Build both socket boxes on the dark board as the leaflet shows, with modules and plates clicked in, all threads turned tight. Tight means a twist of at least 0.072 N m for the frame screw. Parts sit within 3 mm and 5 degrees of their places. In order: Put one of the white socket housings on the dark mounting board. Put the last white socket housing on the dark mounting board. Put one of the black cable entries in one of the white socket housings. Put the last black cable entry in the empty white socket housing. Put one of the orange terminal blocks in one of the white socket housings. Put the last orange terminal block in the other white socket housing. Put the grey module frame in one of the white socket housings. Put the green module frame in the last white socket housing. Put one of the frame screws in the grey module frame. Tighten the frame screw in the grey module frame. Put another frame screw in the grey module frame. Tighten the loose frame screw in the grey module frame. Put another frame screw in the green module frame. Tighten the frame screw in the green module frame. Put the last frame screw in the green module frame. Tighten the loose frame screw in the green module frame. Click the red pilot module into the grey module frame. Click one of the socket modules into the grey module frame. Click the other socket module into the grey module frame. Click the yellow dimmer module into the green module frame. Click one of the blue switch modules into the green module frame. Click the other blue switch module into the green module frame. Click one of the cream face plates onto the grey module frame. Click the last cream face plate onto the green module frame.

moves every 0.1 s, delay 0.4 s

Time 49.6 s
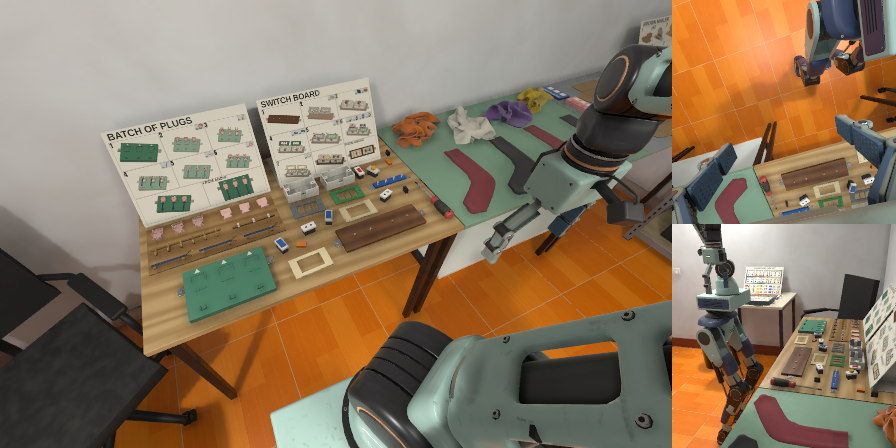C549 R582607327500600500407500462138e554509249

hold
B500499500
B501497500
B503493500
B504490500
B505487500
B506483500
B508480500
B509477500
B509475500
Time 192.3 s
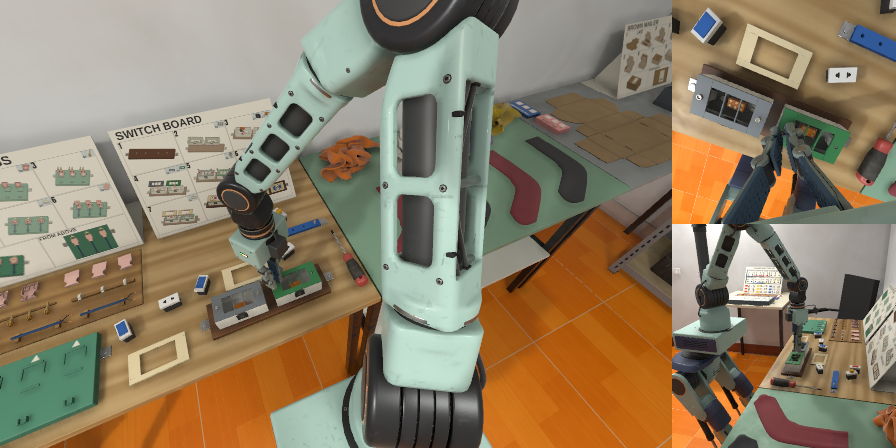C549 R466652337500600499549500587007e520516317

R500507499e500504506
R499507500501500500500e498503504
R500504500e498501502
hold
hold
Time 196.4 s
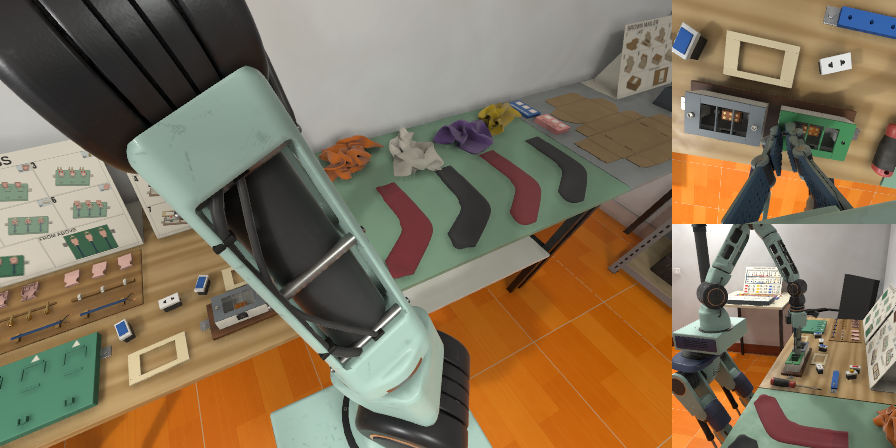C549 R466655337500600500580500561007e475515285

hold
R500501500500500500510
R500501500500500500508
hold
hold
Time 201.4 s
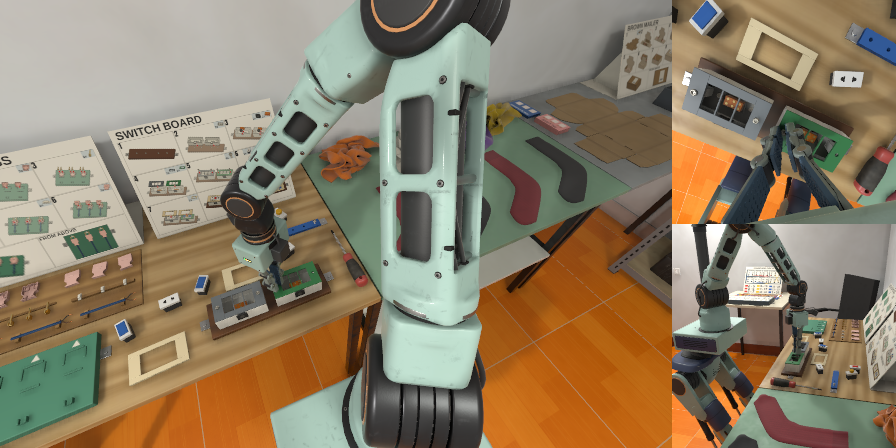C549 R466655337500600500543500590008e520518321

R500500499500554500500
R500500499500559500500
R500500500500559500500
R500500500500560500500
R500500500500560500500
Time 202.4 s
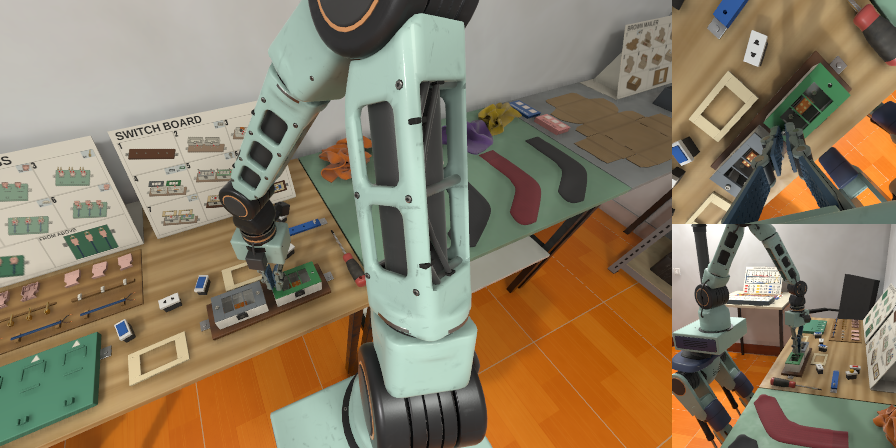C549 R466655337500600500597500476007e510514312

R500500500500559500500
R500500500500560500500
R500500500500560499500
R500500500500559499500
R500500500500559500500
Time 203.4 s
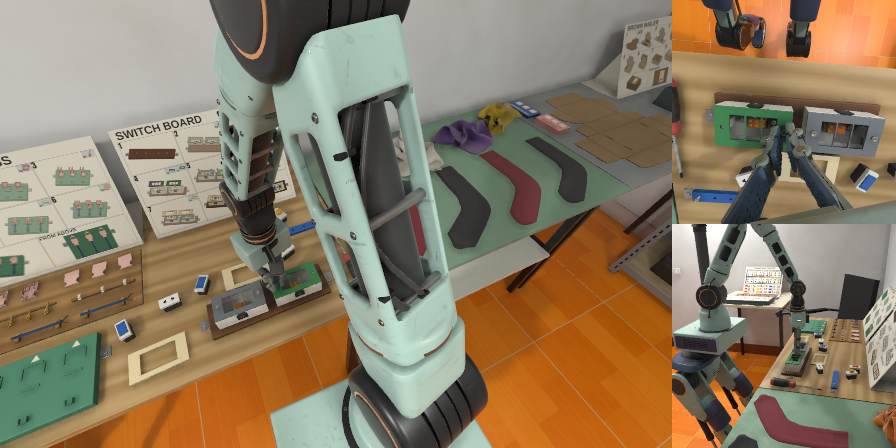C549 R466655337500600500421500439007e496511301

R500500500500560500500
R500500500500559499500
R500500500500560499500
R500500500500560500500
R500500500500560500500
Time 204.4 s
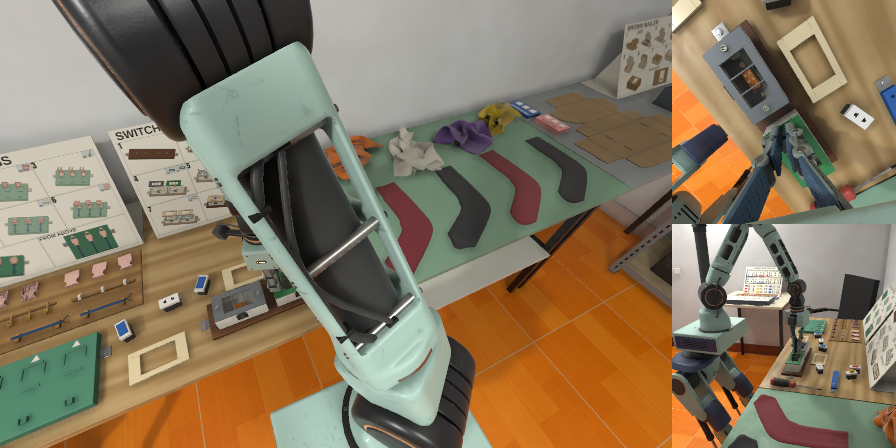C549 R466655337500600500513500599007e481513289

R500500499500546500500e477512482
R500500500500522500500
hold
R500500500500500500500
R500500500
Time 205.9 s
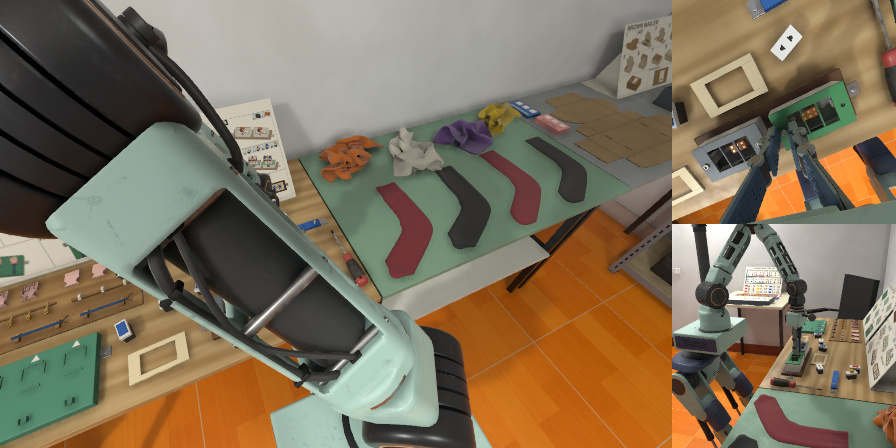C549 R466655337500600500597500524015e470518280

R500499500500440500500
R500500500500440500500
R500500500500441500500
R500500500500440500500
R500500500500441500500
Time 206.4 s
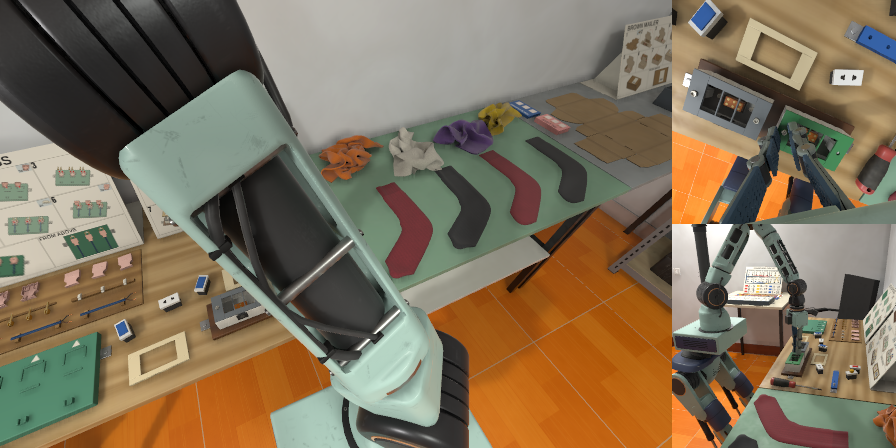C549 R466655337500600500535500594015e478514286

R500500500499441500500
R500500500500440500500
R500500500500440500500
R500500500500440500500
R500500501500441500500
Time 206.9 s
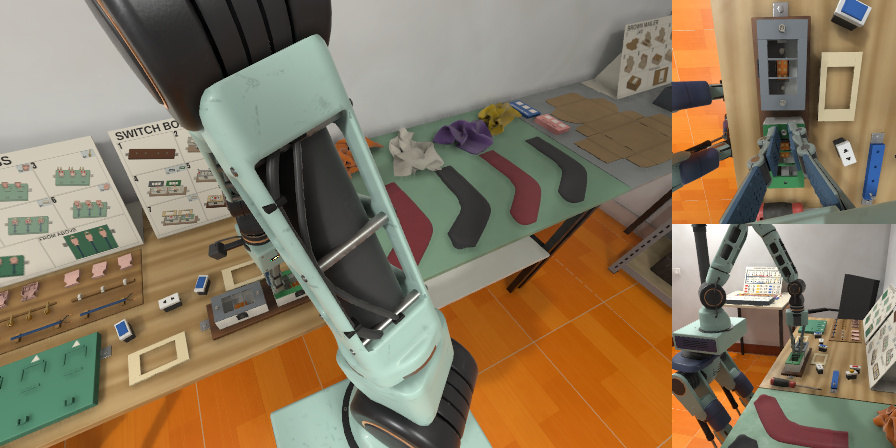C549 R466655337500600500431500572015e486512292

R501500500500440500500
R501500499500441500500
R500500500500440500500
R500500500500441500500
R500500500500441499500
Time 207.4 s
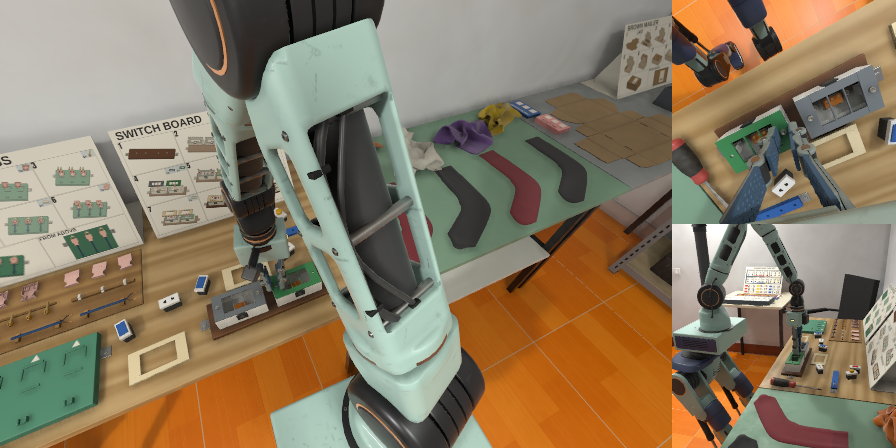C549 R466655337500600500405500468015e493511298

R500500500500441499500
R500500500500440500500
R500500500500441500500
R500500500500440500500
R500500500499441500500
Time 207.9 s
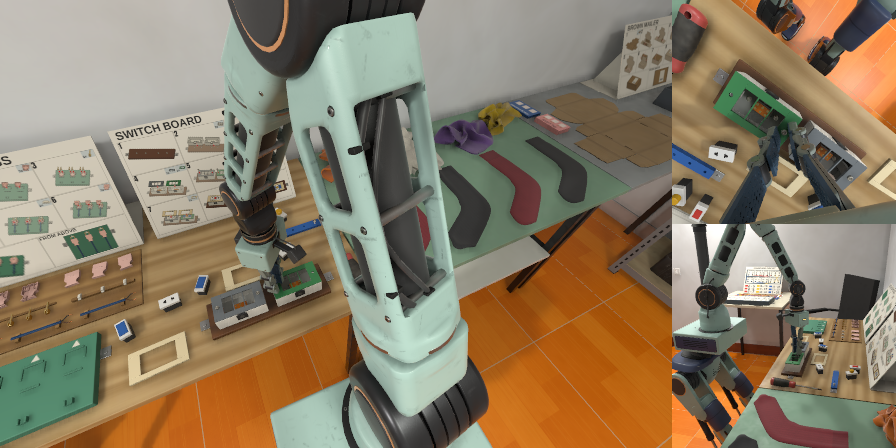C549 R466655337501600500498500400015e500511304

R500500500499441500500
R500500500500440500500
R500500500500440500500e512504509
R500501500500441500500
R499501500500440500500
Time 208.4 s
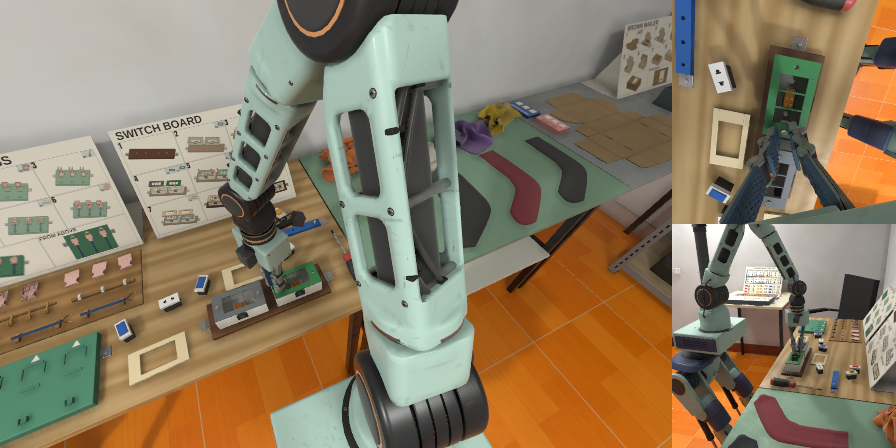C549 R466655337501600500583500445015e506512309

R500501500500440500500
R500501500500442500500e521510519
R500500500500461500500
R500500501500485501500
R500500500
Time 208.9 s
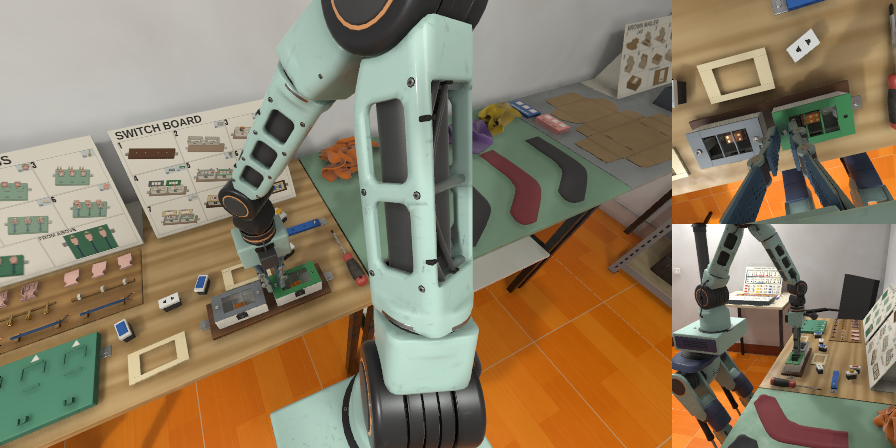C549 R466655337501600500579499561015e515516316

R500500500499500500500
R500500500
hold
R500500500500500500485
hold
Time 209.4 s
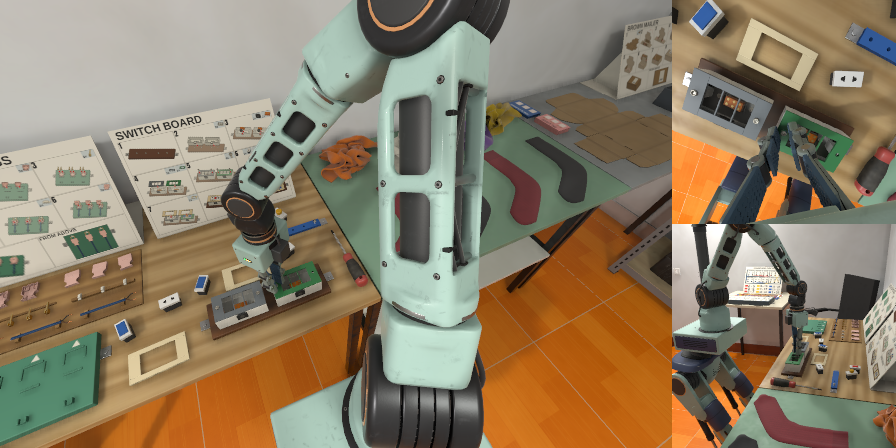C549 R466655337500600500543500590015e520518320

R500500500
hold
hold
hold
R500500500501502500500
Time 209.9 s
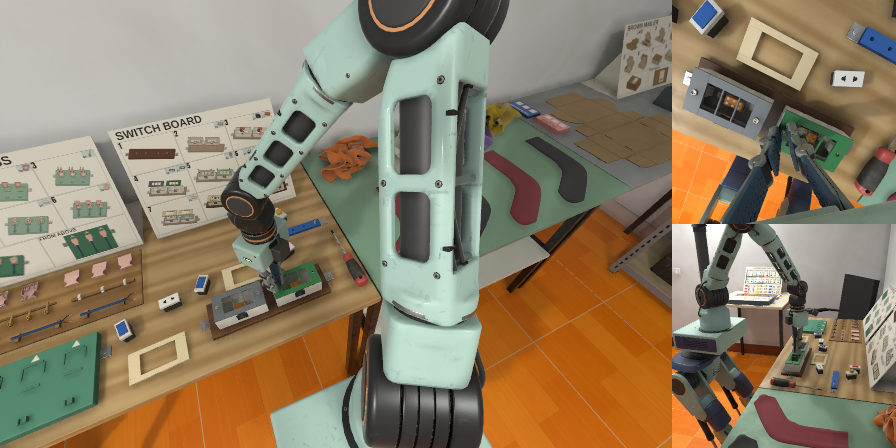C549 R466655337500600500543500590008e520518320

R500500500500521500500
R500500500500544500500
R500500500500557500500
R500500500500559500500
R500500500500559500500
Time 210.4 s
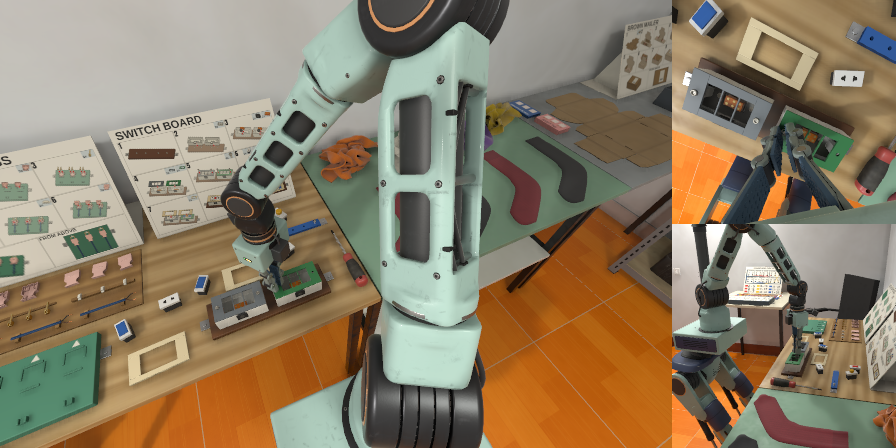C549 R466655337500600500544500590007e519518320

R500500500500559500500
R500500500500560500500
R500500500500560499500
R500500500500560499500
R500500500500560500500
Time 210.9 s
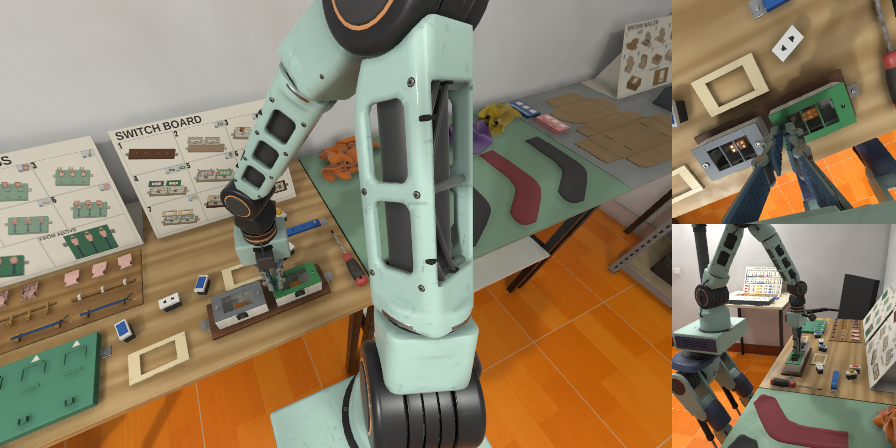C549 R466655337500600500599500514007e512514313

R500500500500560500500
R501500499500560500500
R500500500500559500500
R500500500500559500500
R500500500500560500500
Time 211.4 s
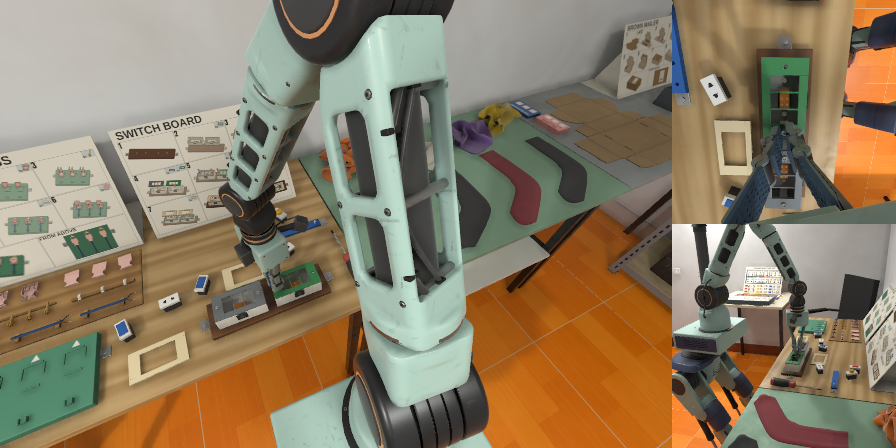C549 R466655337500600500545500411007e503512306

R500500500500559500500
R500500500500559500500
R500500500500559500500
R500500499500560500500
R500500500500560500500
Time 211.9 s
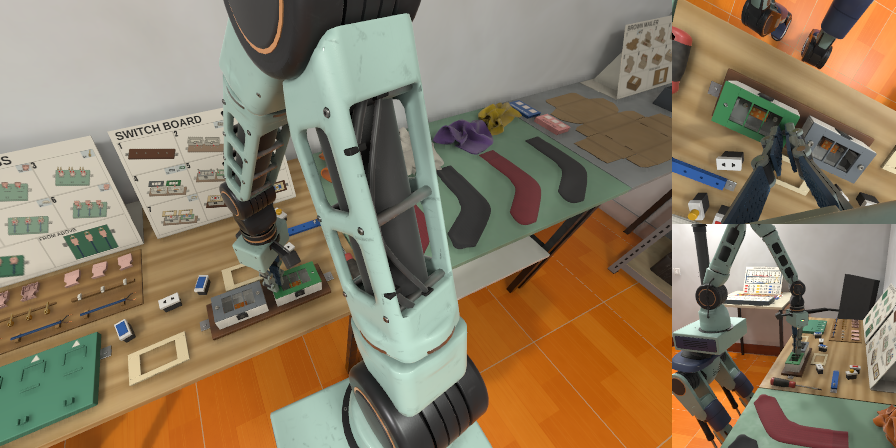C549 R466655337500600500448500414007e498511302

R500500500500559500500
R500500500500560500500
R500500500500560500500
R500500500500560500500
R500500500500559500500
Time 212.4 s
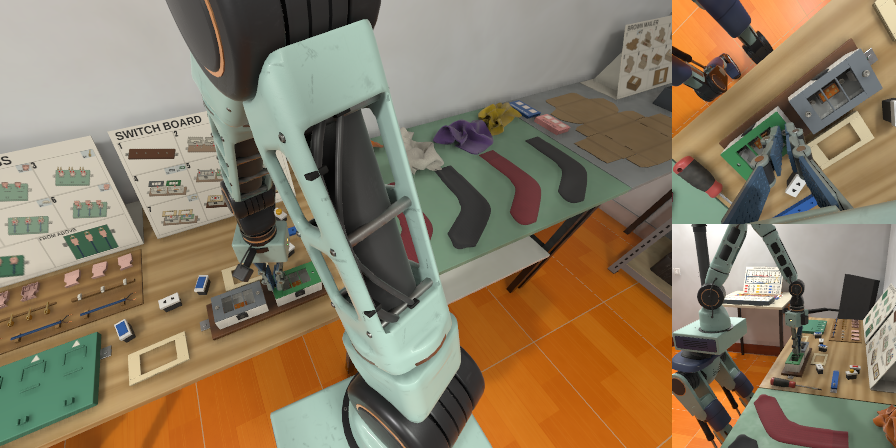C549 R466655337500600500400500509007e491511297

R500500500500560500500
R500500500500560500500
R500500500500559500500
R500500500500559500500
R500500500500560499500
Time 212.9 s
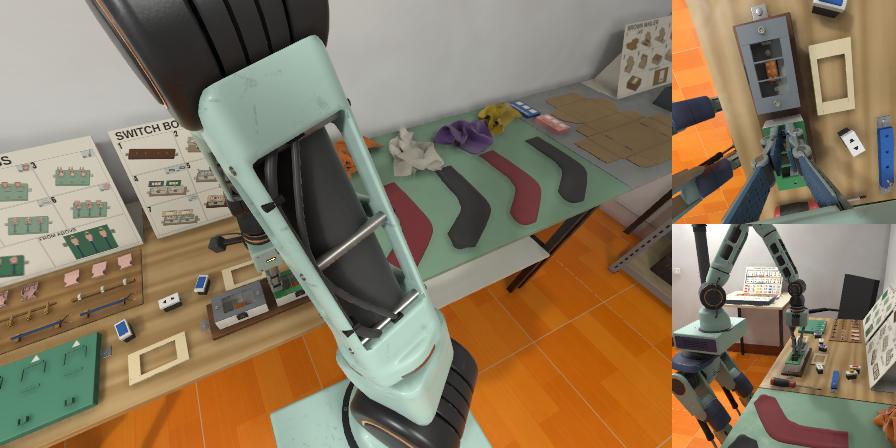C549 R466655337500600500464500593007e484512292

R500500500500560499500
R500501500500558499500e476511482
R500500500500539500500e480511484
R500500500500515500500
R501500500500503500500
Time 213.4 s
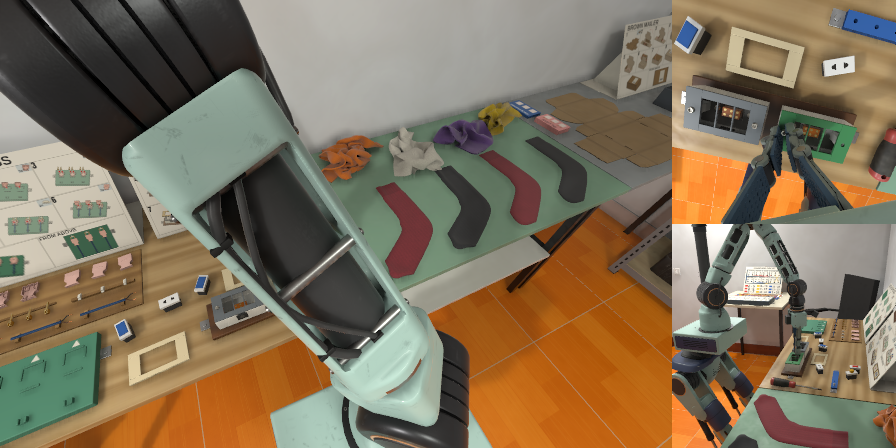C549 R466655337500600500577500564007e474516284

hold
hold
R500500500500499500510
R500500500500500500508
hold
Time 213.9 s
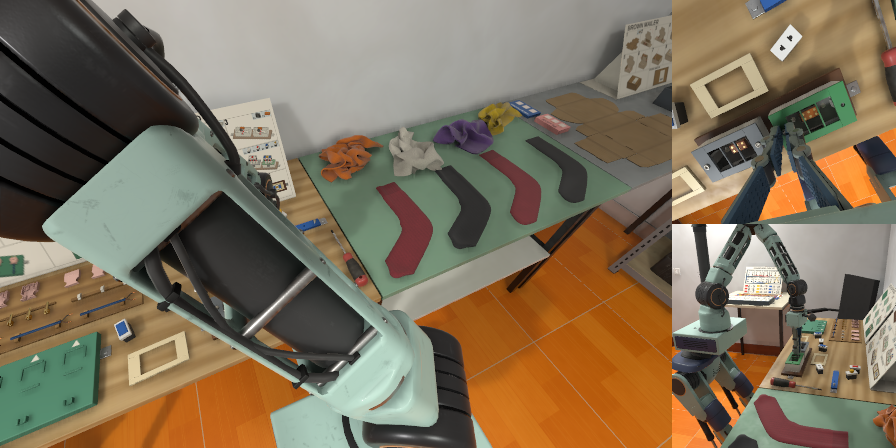C549 R466655337500600500597500523007e469518280

hold
R500500500500490500500
R500499500500467500500
R500499500500449500500
R500499500500441500500
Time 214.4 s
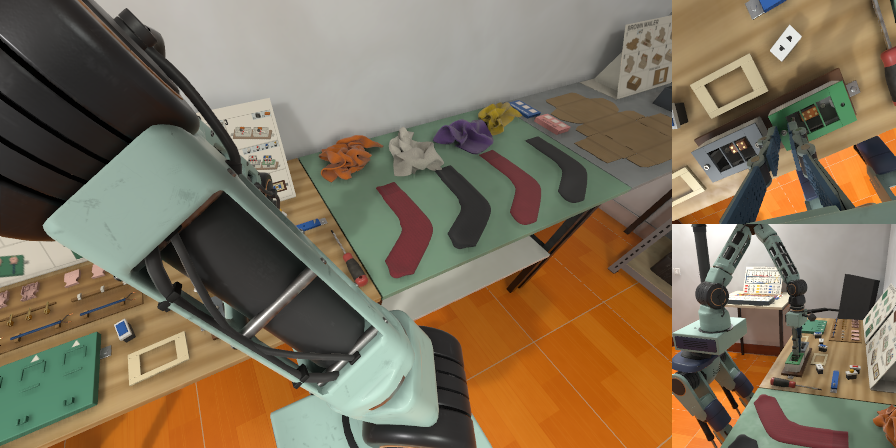C549 R466655337500600500597500523015e469518280

R499499500500440500500
R500499500500440500500
R500500500500440500500
R500500500500441500500
R500500500500441500500
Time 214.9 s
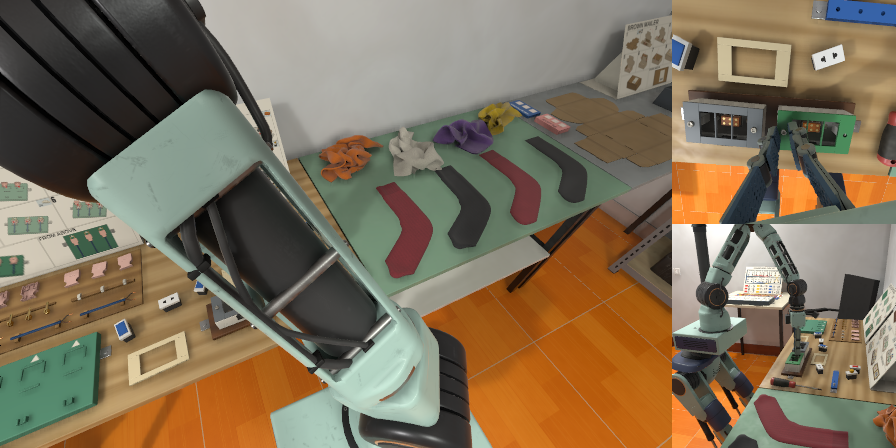C549 R466655337500600500564500577015e475515284

R500500500500440500500
R500500500500440500500
R500500500499441500500
R500500500499440500500
R500500500500440500500
